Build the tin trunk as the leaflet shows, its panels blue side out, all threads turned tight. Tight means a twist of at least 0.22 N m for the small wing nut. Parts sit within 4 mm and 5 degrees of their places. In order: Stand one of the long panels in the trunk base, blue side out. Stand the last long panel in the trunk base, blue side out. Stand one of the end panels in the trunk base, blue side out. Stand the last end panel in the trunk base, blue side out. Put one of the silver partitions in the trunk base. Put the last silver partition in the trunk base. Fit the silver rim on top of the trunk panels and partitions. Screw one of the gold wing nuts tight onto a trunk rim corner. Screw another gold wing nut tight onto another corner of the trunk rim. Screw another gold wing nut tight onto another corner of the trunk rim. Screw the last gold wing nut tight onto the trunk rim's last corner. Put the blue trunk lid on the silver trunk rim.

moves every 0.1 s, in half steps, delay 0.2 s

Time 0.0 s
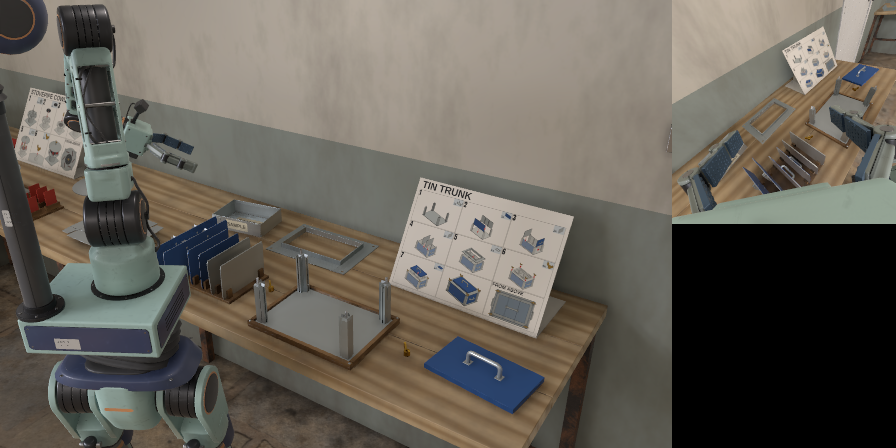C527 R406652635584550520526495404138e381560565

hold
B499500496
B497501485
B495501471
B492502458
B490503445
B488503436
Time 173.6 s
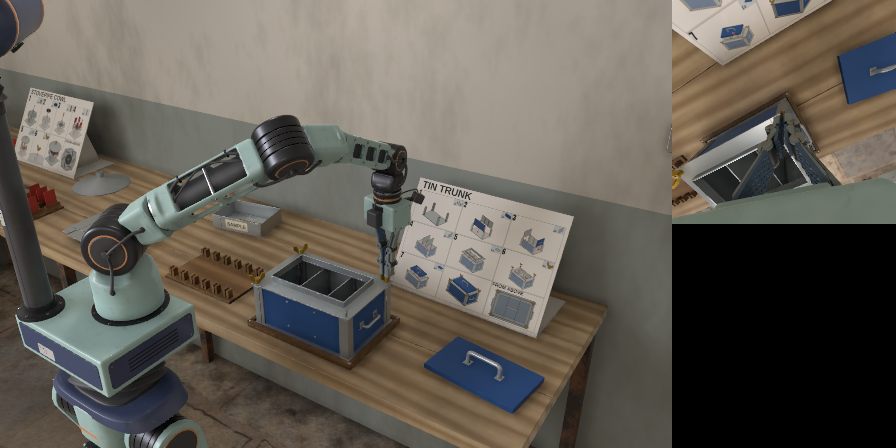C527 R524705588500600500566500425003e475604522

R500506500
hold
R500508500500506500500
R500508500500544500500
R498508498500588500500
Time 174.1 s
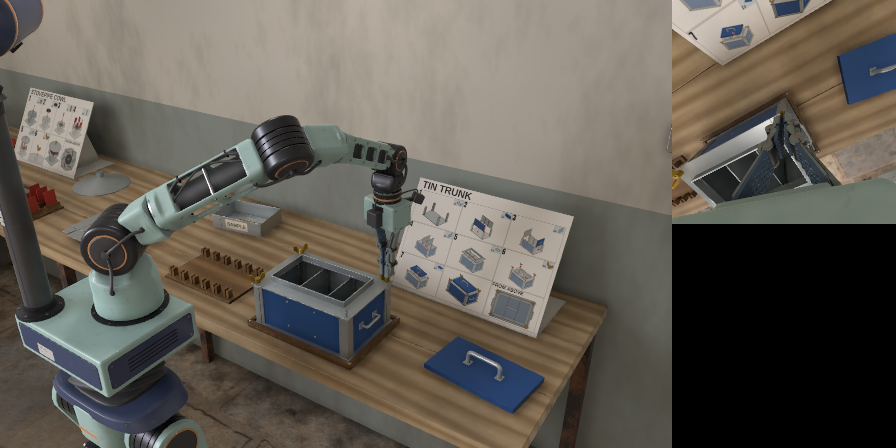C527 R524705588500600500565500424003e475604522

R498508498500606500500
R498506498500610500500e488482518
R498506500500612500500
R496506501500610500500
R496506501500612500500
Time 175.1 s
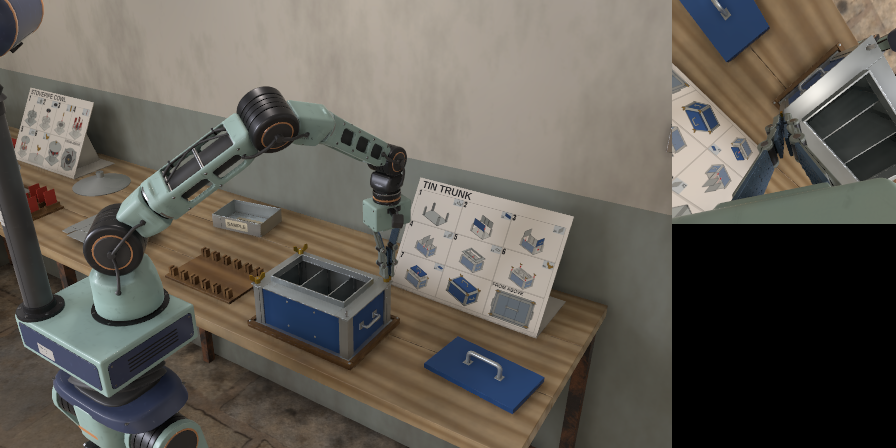C527 R523705587500600500404500471003e467594534

R499504504502610500500
R499504504502612500500
R499504504502612500500
R501504504502610500500
R501504504502610500500
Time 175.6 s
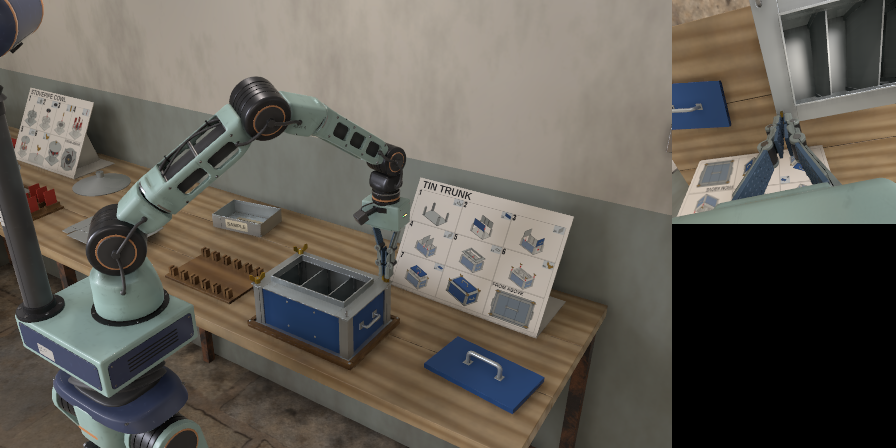C527 R523705588500600500427500568003e463591542

R501504504502608498500
R500504502500610498500
R502504502500610498500
R502504502502612498500e487498524
R502504500500612498500
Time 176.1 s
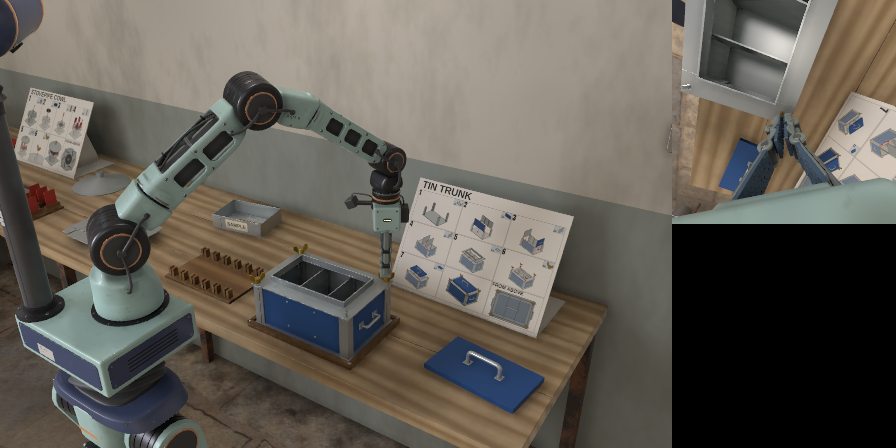C527 R523705588499600500521500598003e459590550

R502504500500612498500
R502504500500612498500
R502504498500608498500
R502504498500610498500
R501504496498610500500
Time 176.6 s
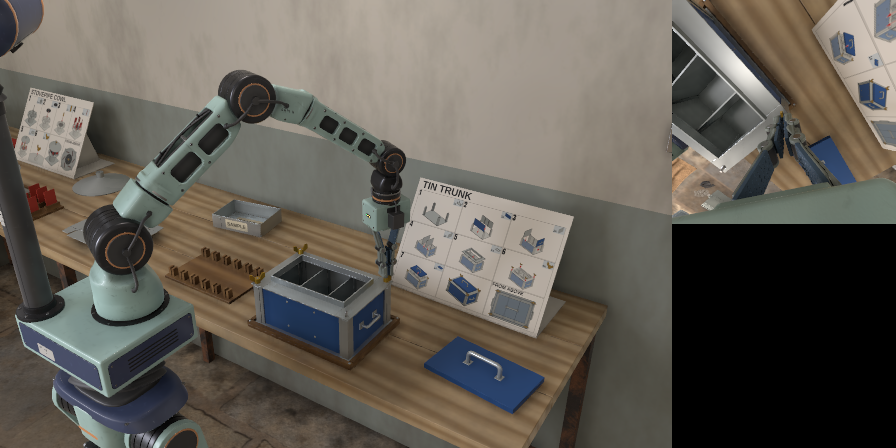C527 R523705589500600501595500530003e455591558

R501504496500610500500e489508526
R499504496500610498500
R499504494498602498514
R499504496500564500500
R497504496500524500500
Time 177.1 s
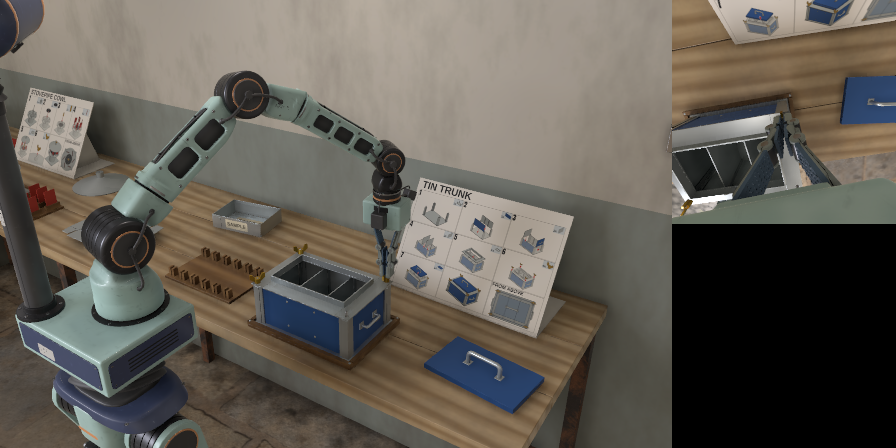C527 R524705589500600500576500435003e451593565

hold
hold
hold
hold
R500482498500484500500
R500468498500464500500
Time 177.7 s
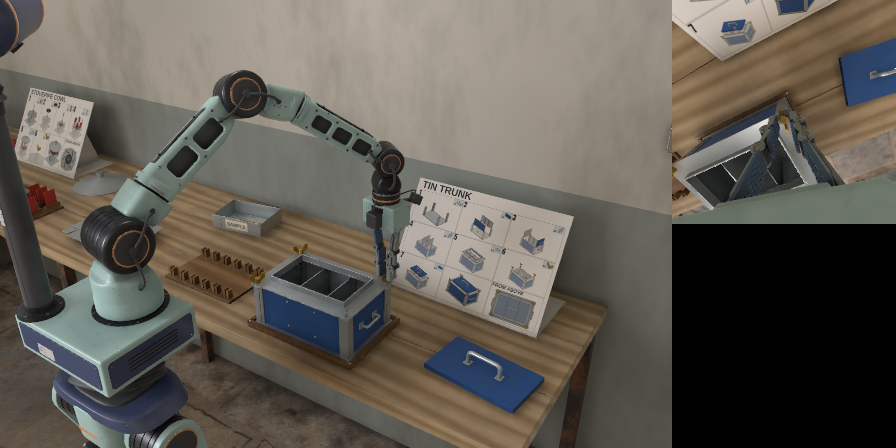C527 R523705588500600500569500428020e450593566

R498476500500436502500
R498492502498412502500
R502500500498400500500
R502500500500398500500
R500500500500396502500
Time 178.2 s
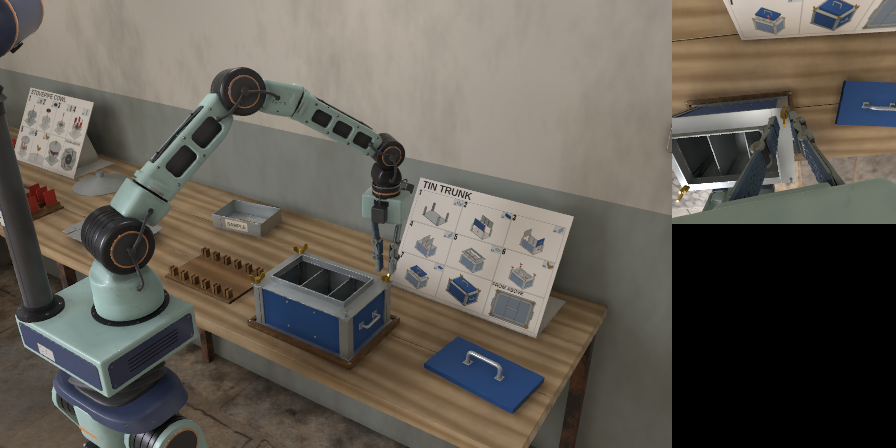C527 R523701588500600500597500475020e451589561

R500500500500398502500e518496467
R500500500500398500500
R500500500500400500500
R500500502500398500500
R500500500498398502500
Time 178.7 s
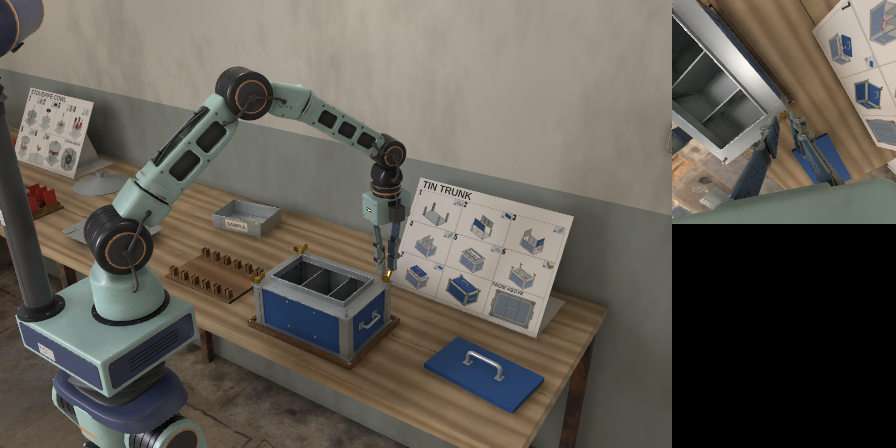C527 R523701588500600500574500567020e455588553

R500500500498396502500
R500502500500398500500
R500502500500400500500
R500500500500398500500
R500500500500398502500e518506469
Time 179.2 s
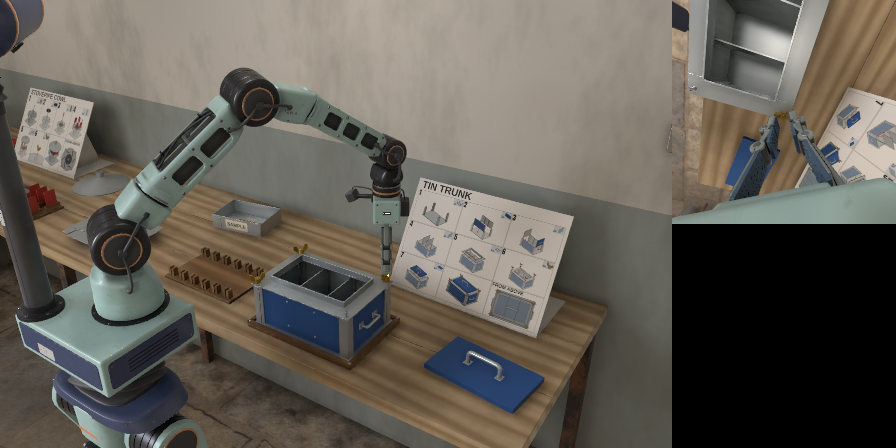C527 R523701588500600500486500599020e459589547

R500500500498400502500
R500500500500398500500
R500500502500398500500
R500500500500396500500
R500500500500396500500e516512470
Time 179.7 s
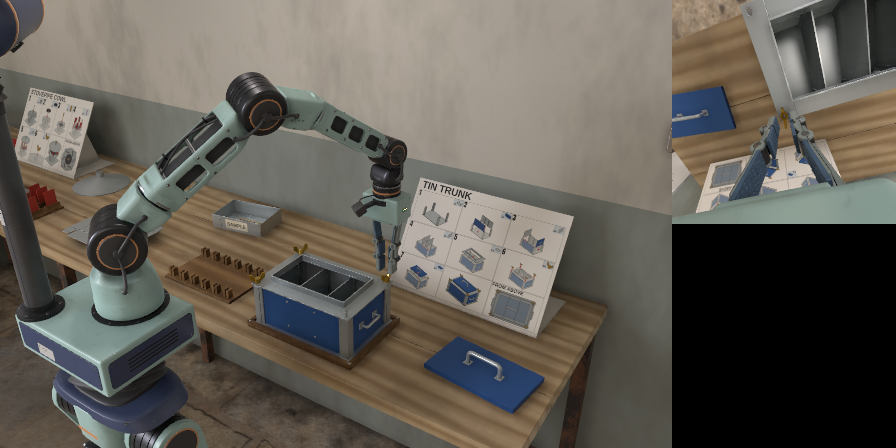C527 R523701588500600500410500544020e463590539

R500500500500400500500
R500500500498398500500
R500500500498398500500
R500500500500398500500
R502500500500398500500
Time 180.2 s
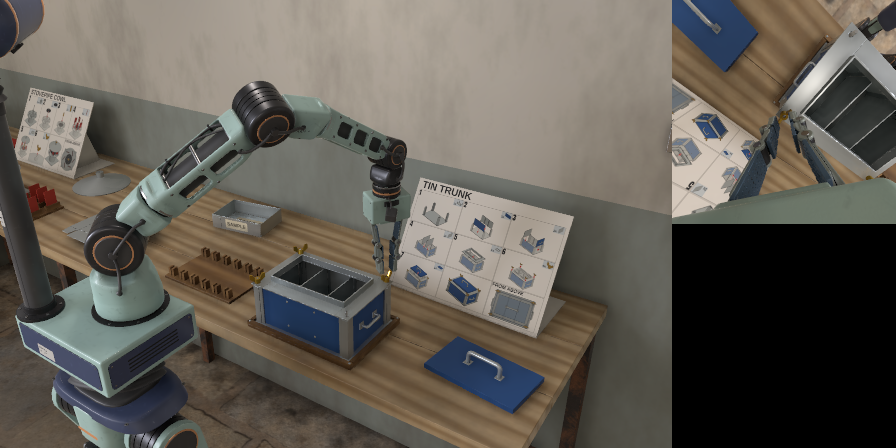C527 R523701588500600500414500449020e467594532

R500502500500398500500e519518473
R500502502500398500500
R500500500500398500500
R500500500500396500500
R500502500500402500500
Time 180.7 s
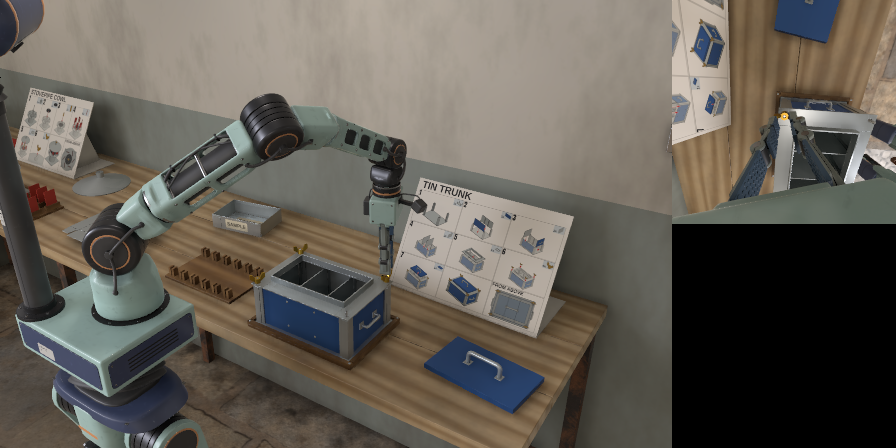C527 R523701588500600500494500400020e471598526

R500512500500428500500
R500522500500450500500
R500520500500468500500
R500512500500478500500e507514493
R498504500500488500500e505508495
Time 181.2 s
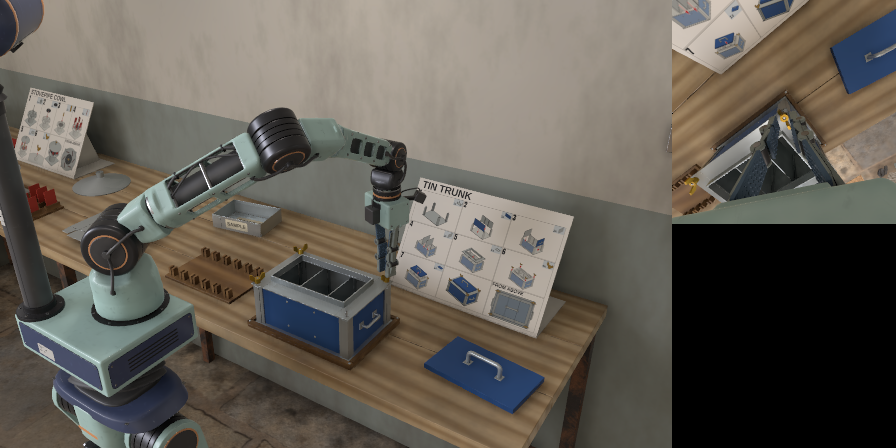C527 R523704588500600500560501420020e474603522

hold
R500500500
R500502500500500500480
R500500500
hold
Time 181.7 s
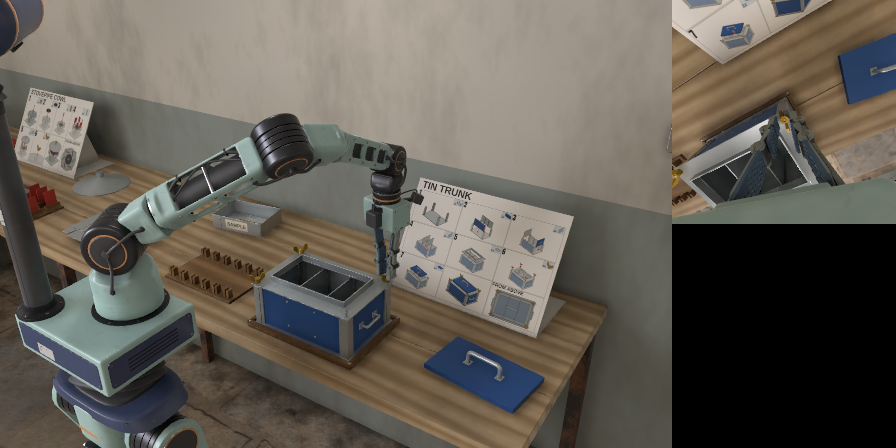C527 R523705588500600500567501425019e474604522

hold
hold
hold
hold
hold
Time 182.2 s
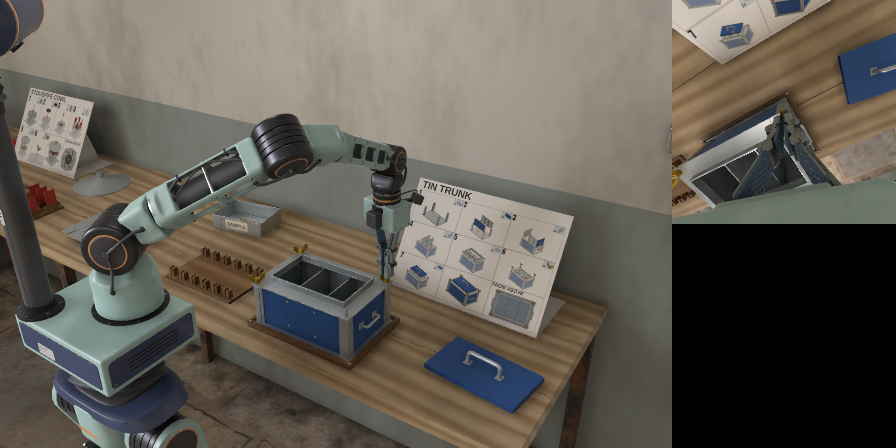C527 R523705588500600500567500425003e474604522

hold
hold
R498498500
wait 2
R498498500500546500500
R498498500500592500500
R498498500500608500500
R498498500500610500500
R498498500500612500500
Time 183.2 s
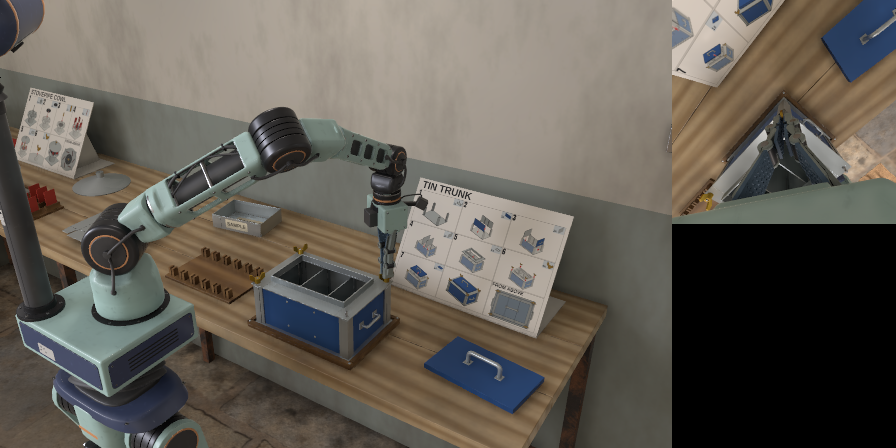C527 R523705588500600500519500402003e472600525

R496498501500610500500e487484522
R496498503500610500500
R496498503500608500500
R498498502500612500500
R498498502502610500500
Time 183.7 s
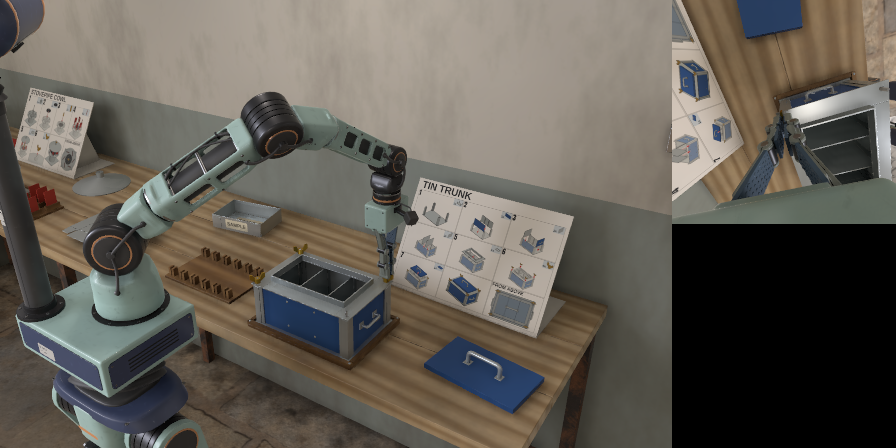C527 R523705588500600500424500435003e468596532

R498498502502610500500
R498498502500610500500
R498498502502608500500
R498498500502610500500e485490522
R498498500502612500500
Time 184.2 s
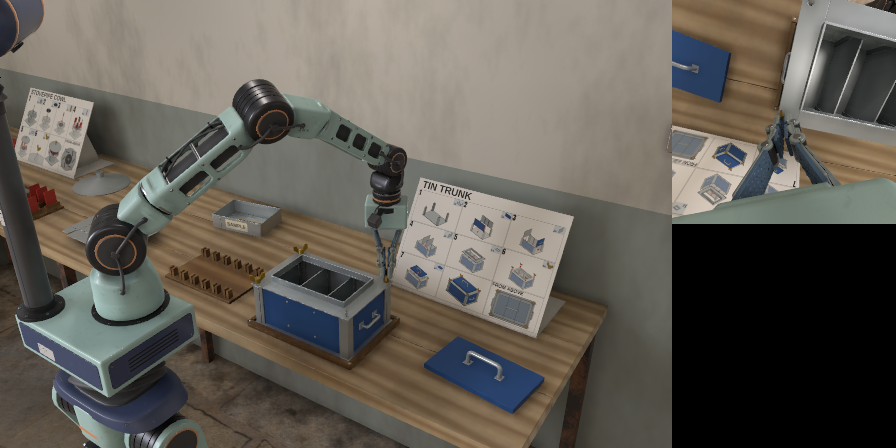C527 R523705588500600500405500532003e464592540

R498498500502610500500
R498498500500608498500
R498498500500608498500
R498498500502612498500
R498498500502610498500e485494522
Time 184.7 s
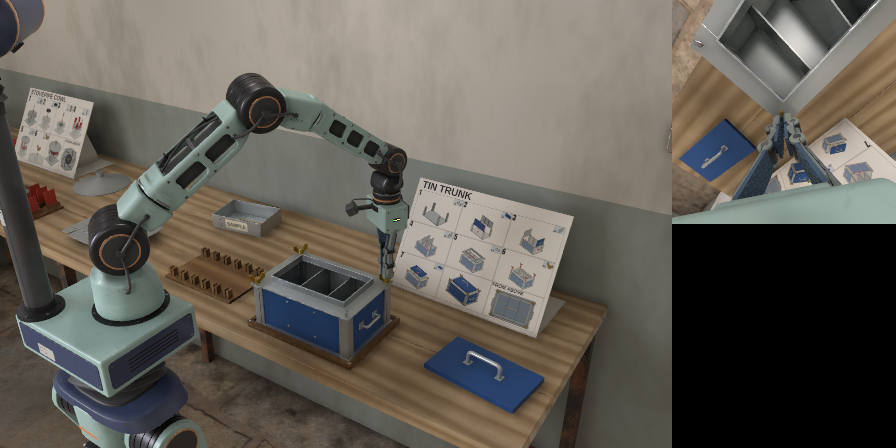C527 R523705588499600500480500598003e460591548

R498498498500610498500
R498498498500610498500
R498498498500610498500
R498498498498610498500
R498498498498610500500
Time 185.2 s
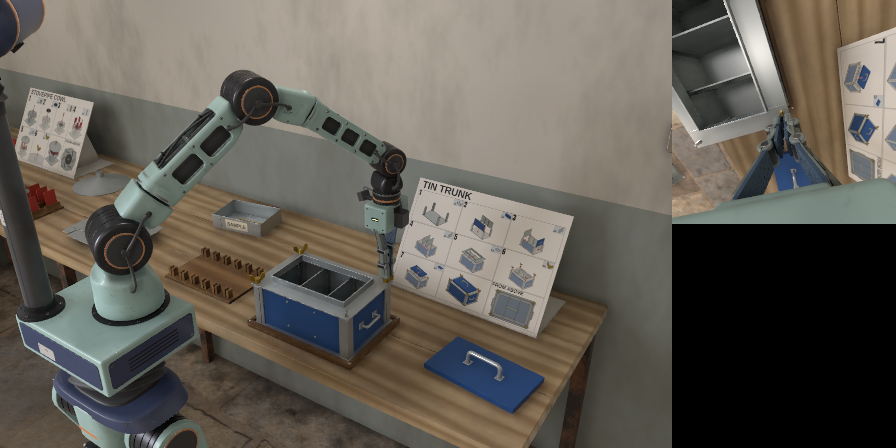C527 R523705588500600501574499567003e456590555

R498496498500610500500
R497496496500612498500
R497496496500612498500e485502524
R496496499500610500500
R496496499500602500514
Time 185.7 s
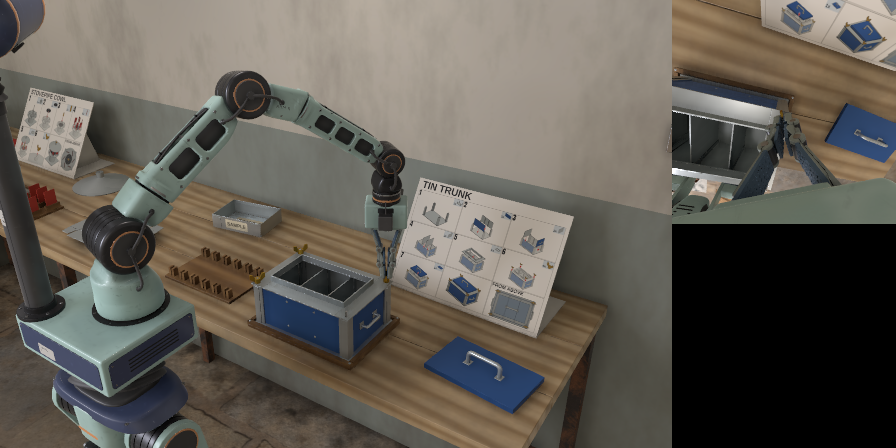C527 R523705588500600501595500469003e452591563

R496496499500562500500
R498498498500522500500
hold
hold
hold
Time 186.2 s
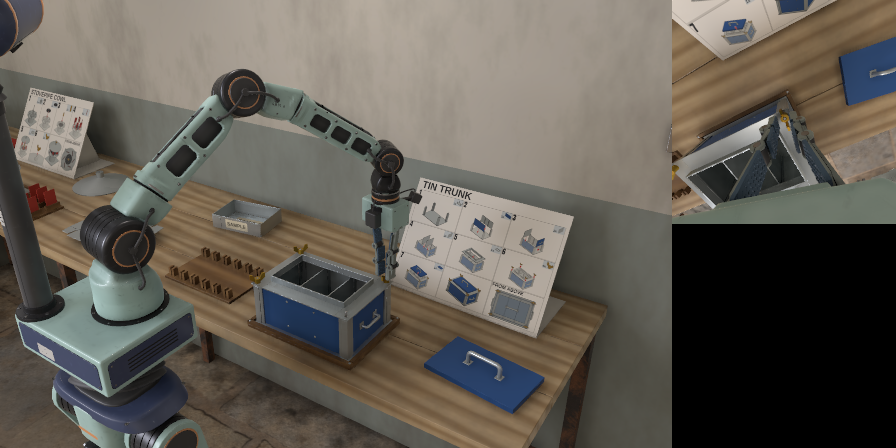C527 R523705588500600501569501428020e450592566

hold
hold
hold
R500502500
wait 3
R502484500500484500500
R502470500500464500500
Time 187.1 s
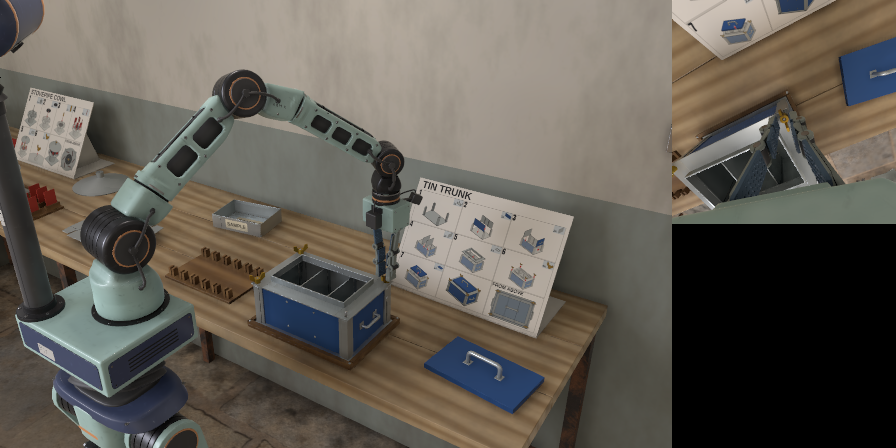C527 R523705588500600500569500428020e450593566

R500478498500438500500
R500494500500412500500
R500500500498400500500
R500500500498398502500
R500500500500398502500
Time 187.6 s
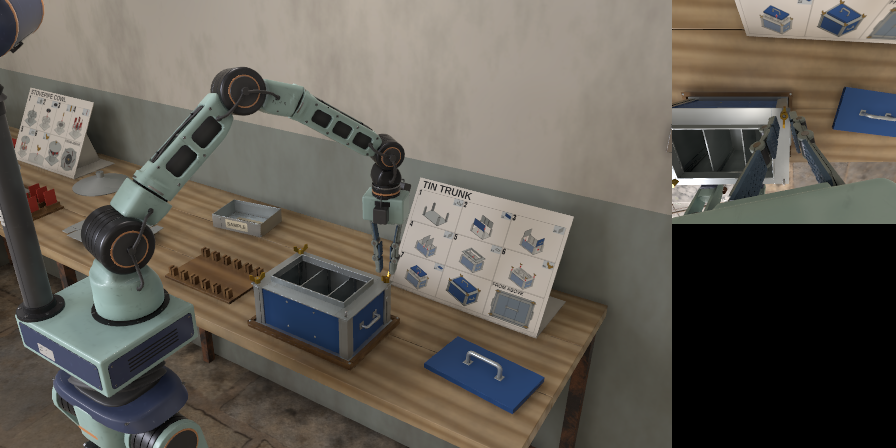C527 R523701588500600500599500485020e451589561

R502500500500398500500
R500500500500398500500
R500500502500396502500
R500500500500398502500e518500469
R500500500500398500500
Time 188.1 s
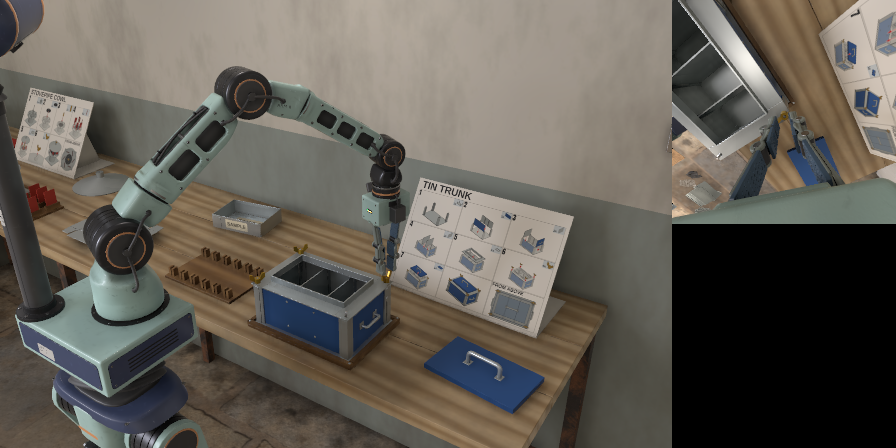C527 R523701588500600500567500574020e455589554

R500500500500400500500
R500500500498398500500
R500502500498396500500
R500500500500396500500
R500500500500400502500
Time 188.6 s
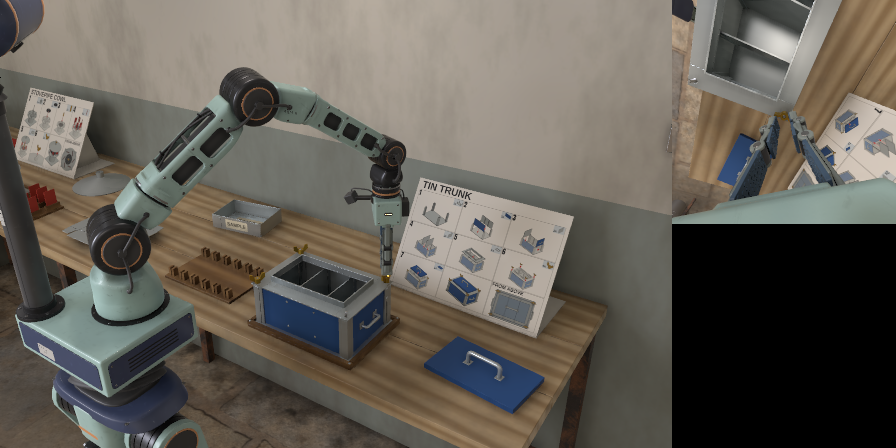C527 R523701588500600500475500597020e458589547

R500500500500398502500e518508469
R500500502500396500500
R500500500500396500500
R500500500498400500500
R500502500498398500500
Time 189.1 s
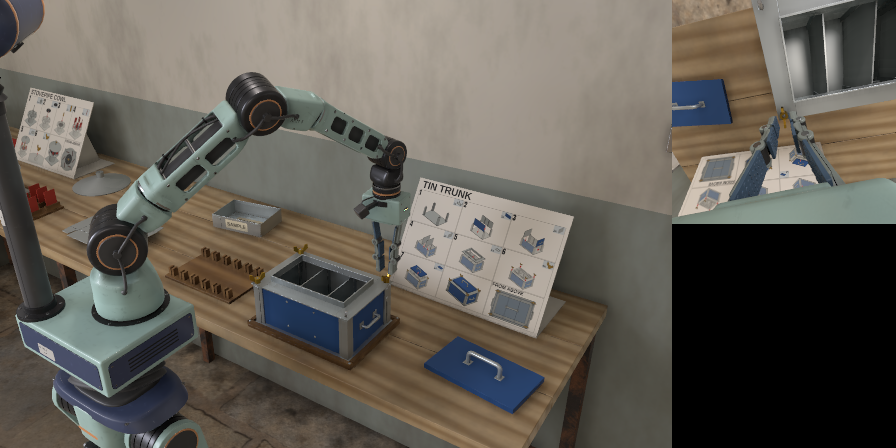C527 R523701588500600500406500534020e462590540

R500500500500398500500
R500500500500398500500e518512469
R500500500500398500500
R502502500500398500500
R500500500500400500500
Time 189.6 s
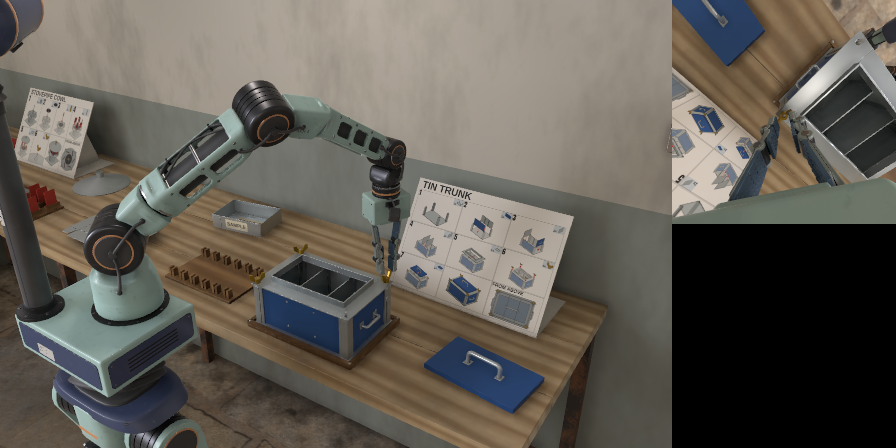C527 R523701588500600500420500440020e467593532

R500500500498398500500
R500500500498398500500
R500500500500398500500
R500500500500398500500e514522472
R500502500500402500500
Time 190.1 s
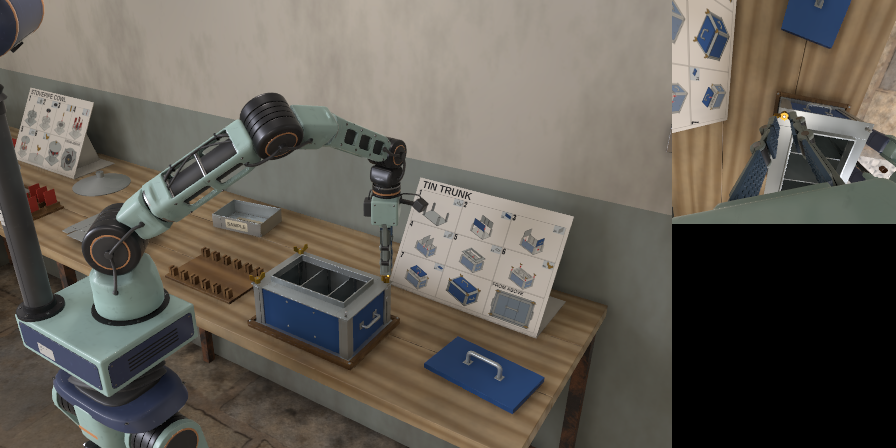C527 R523701588500600500504500400020e470597527

R500514500500424500500
R500522502500450500500
R500520500500468500500
R500510500500478500500
R498504500500488500500
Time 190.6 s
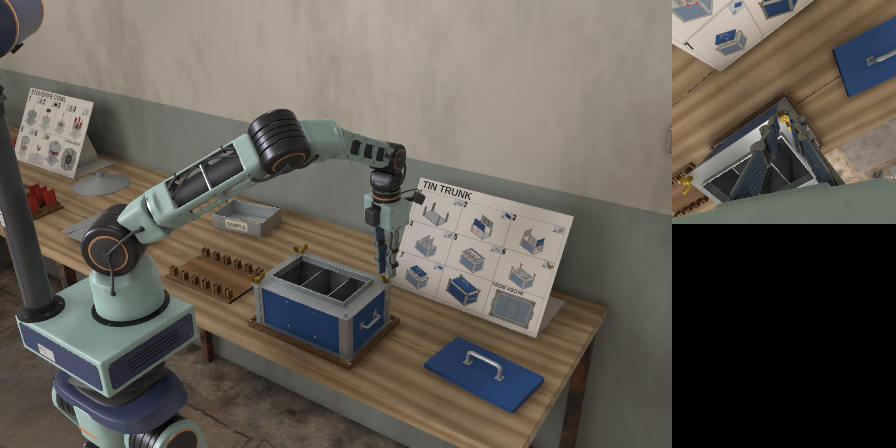C527 R523705588500600500562500422020e473603523

R500502500500496500500
hold
R500500500500500500480
hold
hold
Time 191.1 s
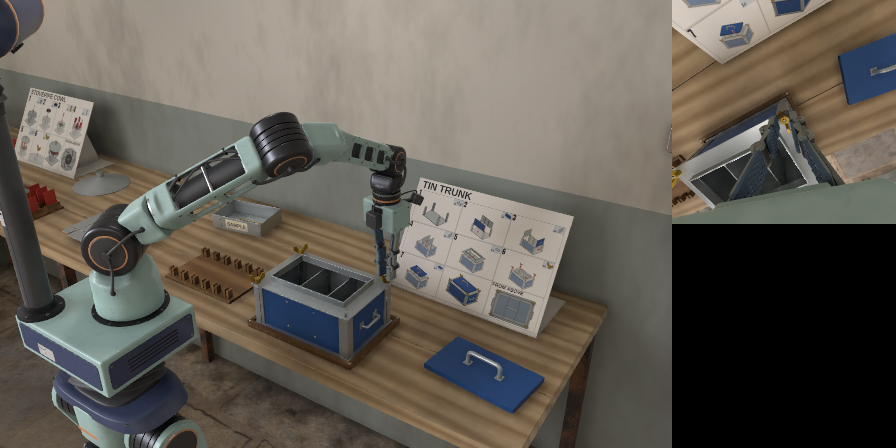C527 R523705588500600500567500426019e474603522

hold
hold
hold
hold
hold
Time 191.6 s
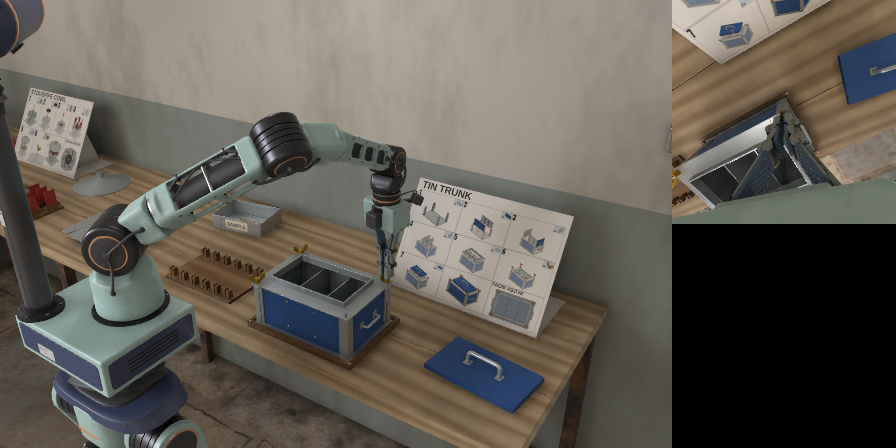C527 R523705588500600500567500425003e474603522

R500500502500546500500
R498500502500592500500
R498500502500606500500
R498498502502606500500
R498498502502606500500e488484518
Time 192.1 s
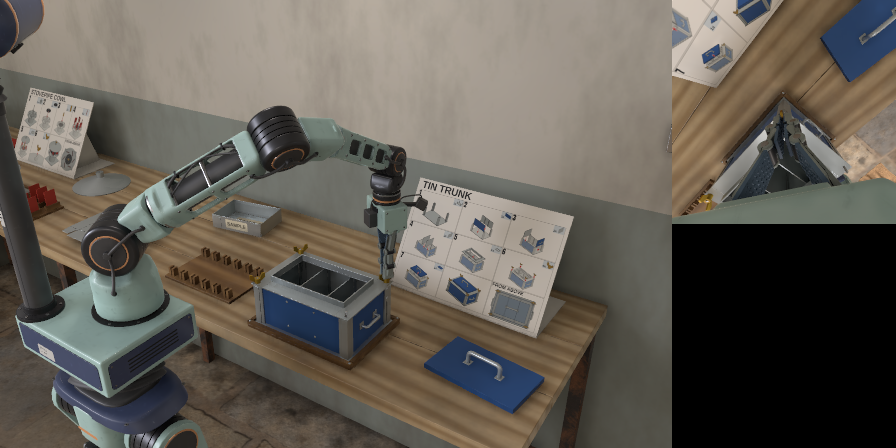C527 R523705588500600500518500402003e472600526

R498500502500608500500
R498500502500608500500
R498500502502606500500
R498498502502608500500
R498498502500610500500
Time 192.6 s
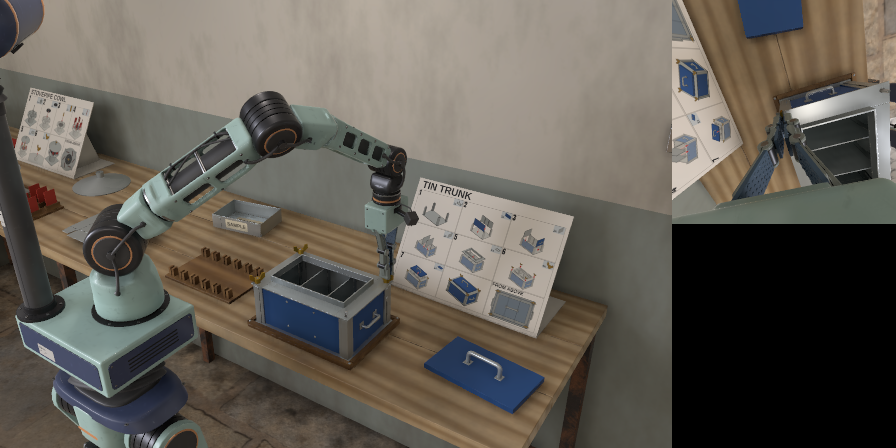C527 R523705588500600500426500433003e468595532

R498498502500608500500
R498498502502610500500
R500498502502608500500
R500498502502608500500e489492522
R500498502502610500500
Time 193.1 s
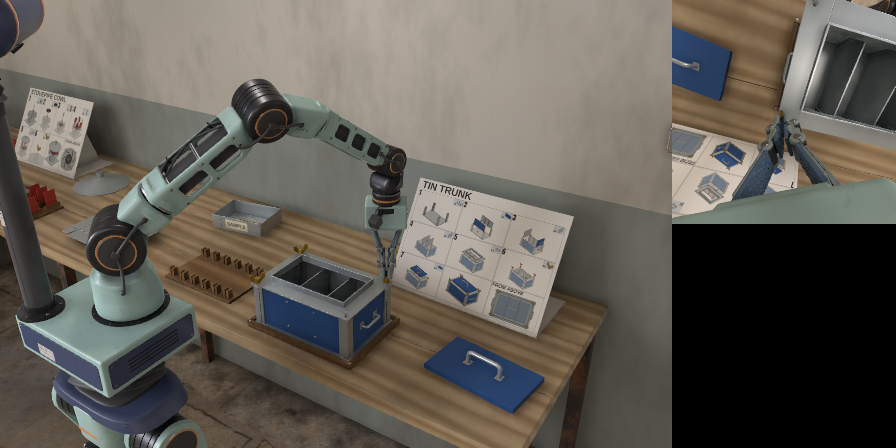C527 R523705588500600500404500529003e464592541

R500498502502608500500
R500498502502606498500
R500498500500608498500
R500498500500608498500
R500498500500608498500
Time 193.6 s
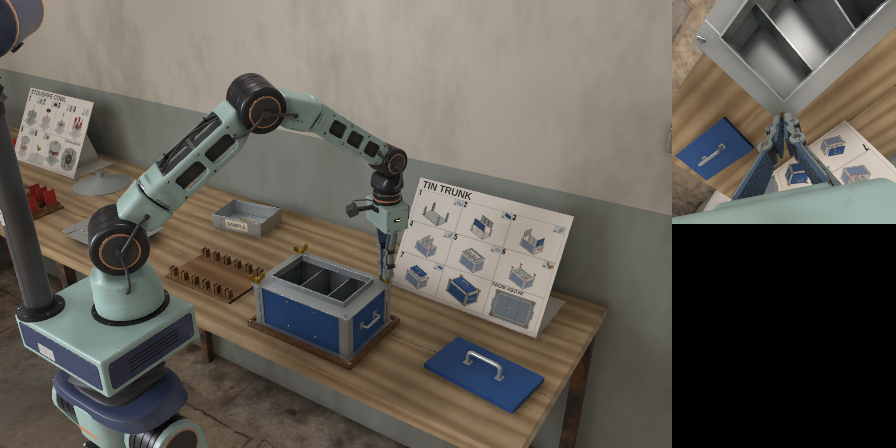C527 R523705588499600500476500597003e460591548

R500498500500606498500
R500498500500608498500
R500498500499608496500e485496522
R500498498499608496500
R500498498500606498500
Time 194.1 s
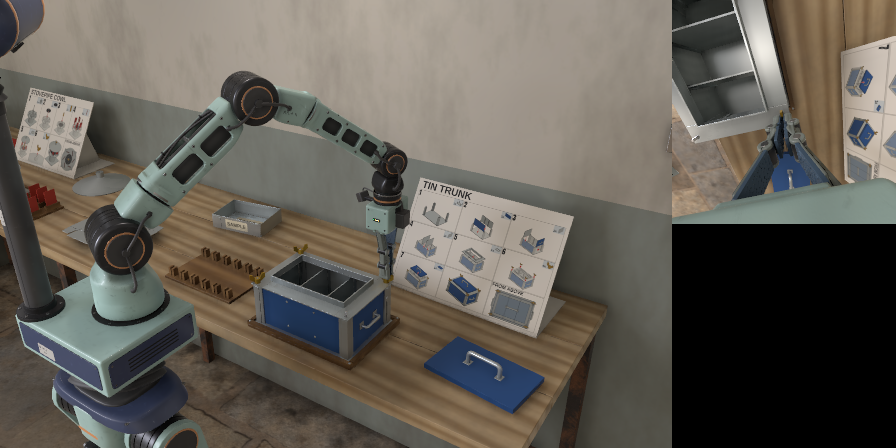C527 R523706588499600501571500571003e456591555

R500498498500608500500
R498498498500606500500
R498498498500608498500
R498498498500608498500
R498498498500606500500
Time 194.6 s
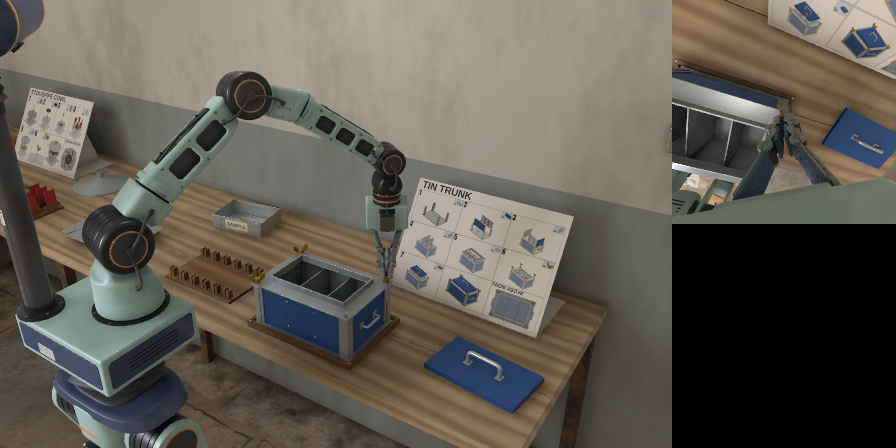C527 R523706588500600501597500477003e452592563

R498498498500598500500
R498498498500584500500
R498498498500564500500
R498498498500548500500
R496498499500532498500
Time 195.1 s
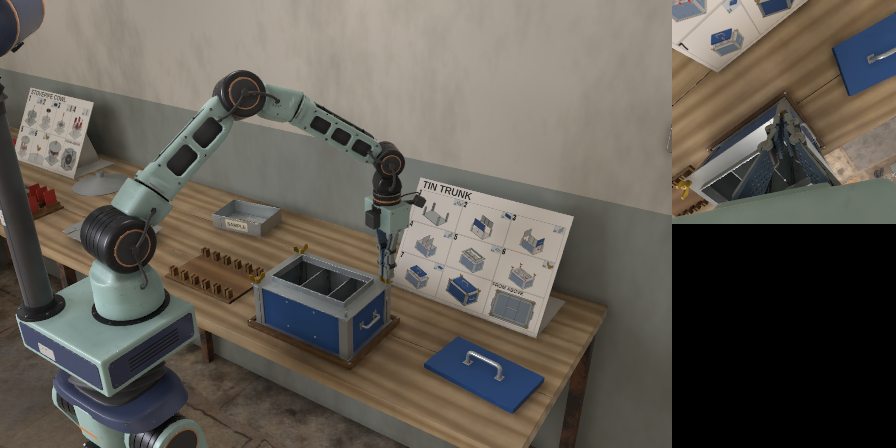C527 R524706588500600501548501412003e449594570

R496498499500520498500
R498498498500510500500
hold
hold
R496498499500502500511
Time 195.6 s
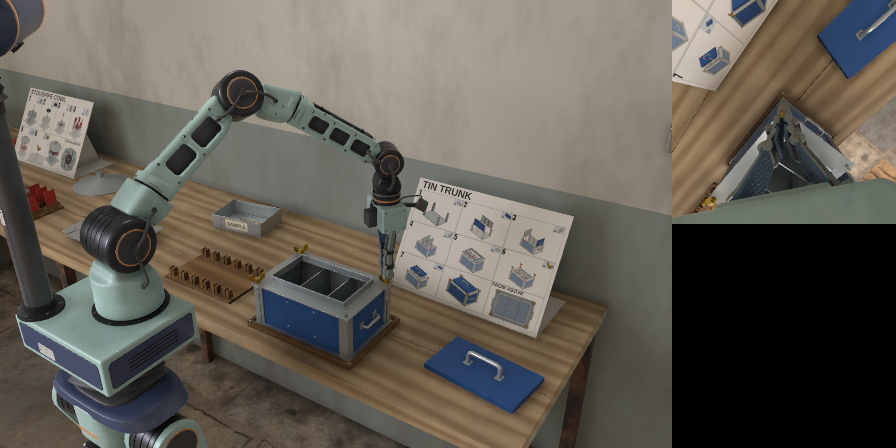C527 R524706588500600501533500406003e448595571

hold
hold
hold
R500496502
R493470505498496500500e480494513
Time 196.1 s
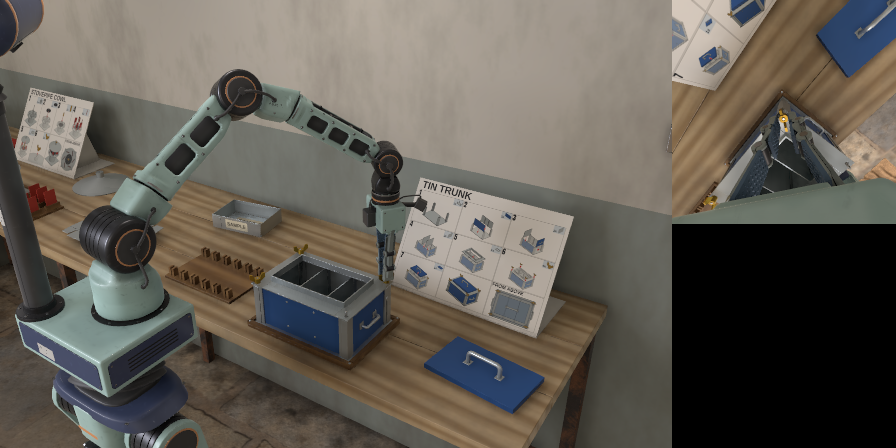C527 R523705588500600501532500405017e448594571

R477448511500486500500e463478513
R448456529500470500500
R423474541500454500500
R410490551498446500500
R408498551498446502500
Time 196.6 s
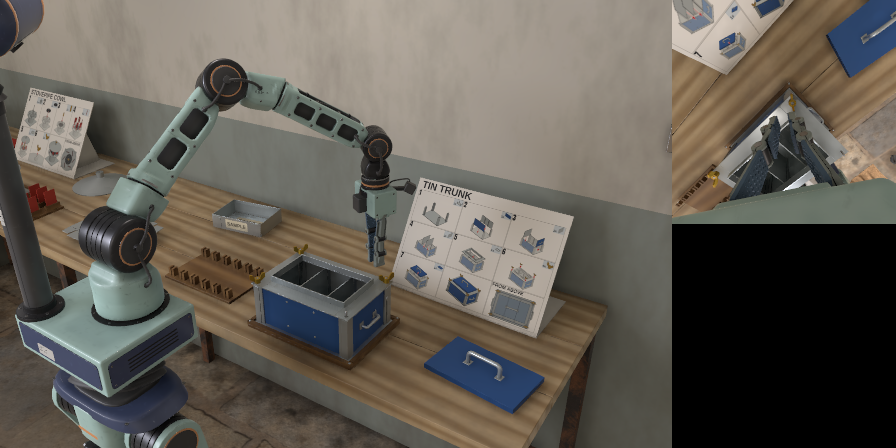C527 R512696594500600501552500415017e437587572

R406500553498446502500
R408500551500446500500
R406500551500444502500
R406500551500444502504
R406500551500444502500
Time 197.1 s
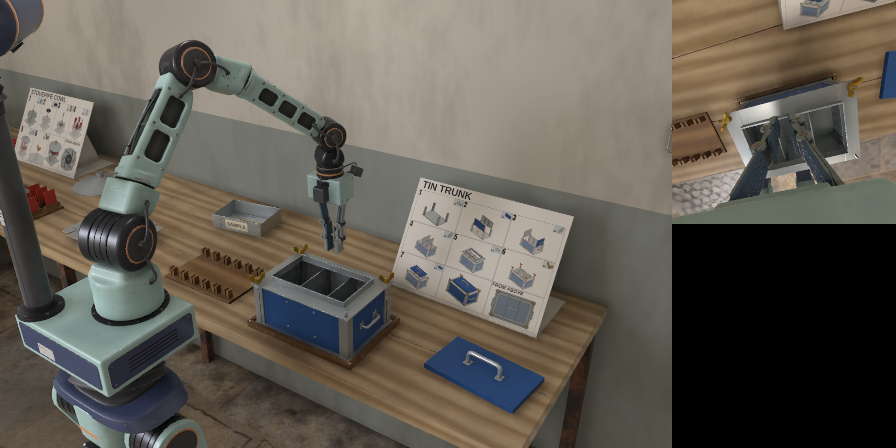C527 R486696607500600500588500452017e423578572

R408500551500446500506
R408500551500448500500
R406502551498446502503
R414516548498448502500
R419536545500452502500
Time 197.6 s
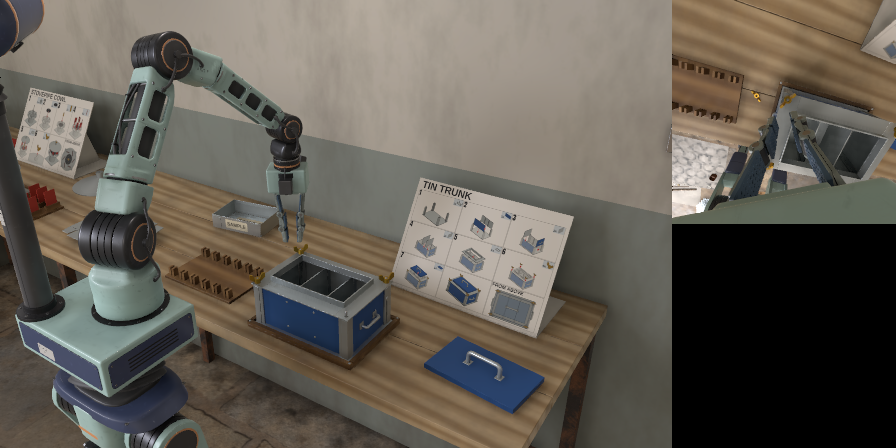C527 R461696621500600500600500503026e412574571

R446566530500470502500
R472590516500484500500
R491600505
R498596500502500502500
R500576498502500502500
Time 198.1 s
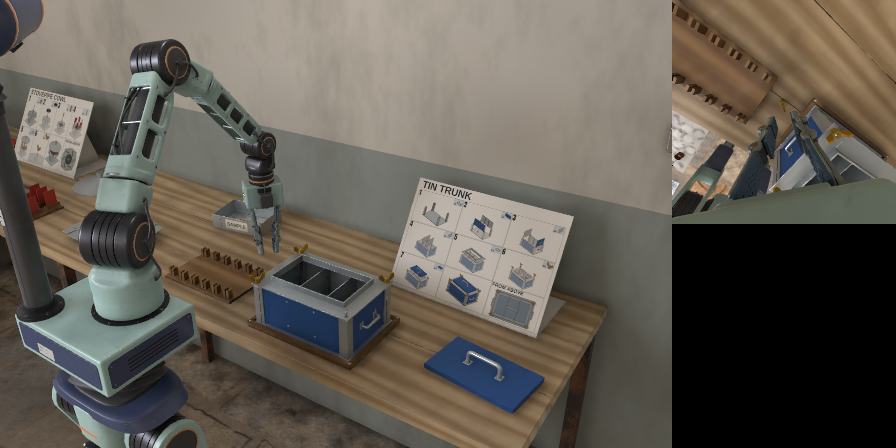C527 R448715628500600499596500529026e411582581

R502550500
R500526500
R500512500
hold
hold
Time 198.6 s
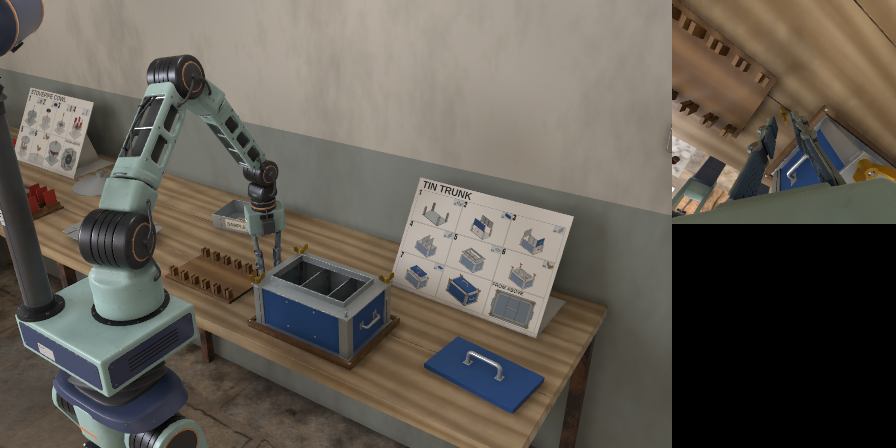C527 R448728628500600500596500529026e415589586

hold
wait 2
R500518500
R500536498e518520512
R500538498
R500528500
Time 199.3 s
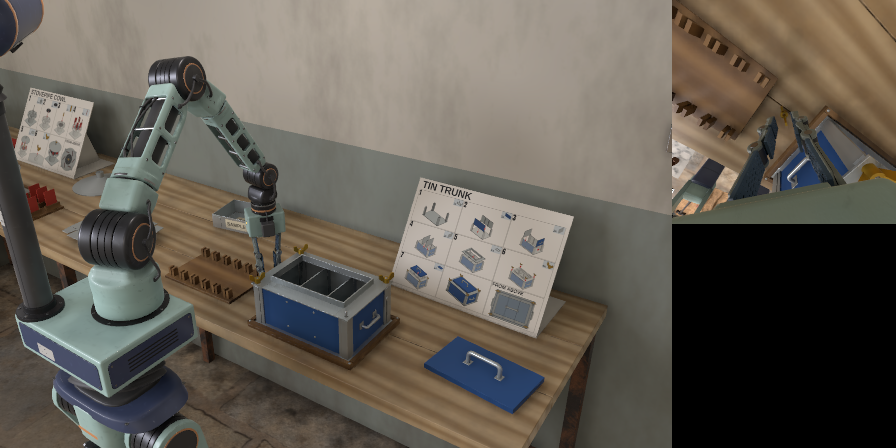C527 R448732628500600500596500529026e417591588

R498518500
R498510500
hold
hold
R500500500500502500474
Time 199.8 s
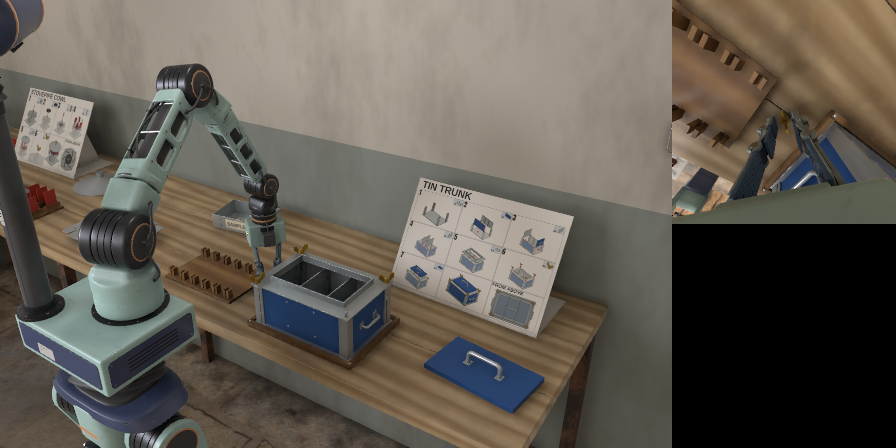C527 R447737628500600500596500529026e418594589

hold
hold
hold
hold
hold
hold
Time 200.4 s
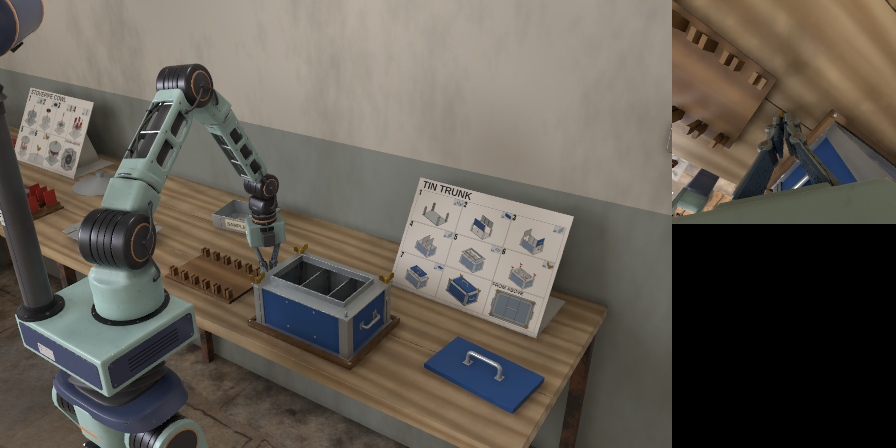C527 R447737628500600500596500528003e418594590

hold
hold
hold
R500474500
R500444500
R500418500
